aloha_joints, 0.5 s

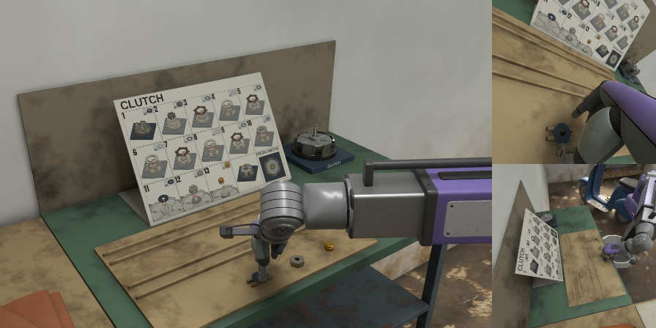R joints -60 87 85 -38 -82 86, 443 463 45, 2 0 -100, 93 -37 2, 24, tips 15 18 122, 15 77 123, 6 36 87, -8 31 78, -19 32 71. Torso joints 638. Base. Camera -258 863 656, 80 -42 -44, -46 -89 1
[-1.050, 1.511, 0.085, -0.662, -1.436, 1.502, 0.26, 0.015, 0.018, 0.122, 0.015, 0.077, 0.123, 0.006, 0.036, 0.087, -0.008, 0.031, 0.078, -0.019, 0.032, 0.071, 0.638, 0.000, 0.000, 0.000]

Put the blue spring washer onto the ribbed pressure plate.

[-1.050, 1.476, 0.087, -0.665, -1.409, 1.523, 0.26, 0.015, 0.018, 0.122, 0.015, 0.077, 0.123, 0.006, 0.036, 0.087, -0.009, 0.031, 0.078, -0.018, 0.033, 0.071, 0.638, 0.000, 0.000, 0.000]
